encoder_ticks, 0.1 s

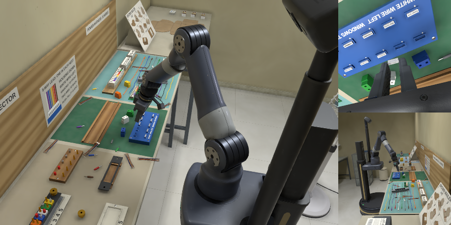R joints 47 45 89 17 36 -51, 431 -340 78, 25 -2 -97, 15 99 1, 17. Torso joints 516. Base. Camera 175 737 922, 9 -80 -59, -98 -16 8
2580,2564,3057,2237,2456,1473,17,516,0,0,2048

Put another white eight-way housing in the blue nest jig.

2564,2580,3083,2263,2415,1369,0,516,0,0,2048
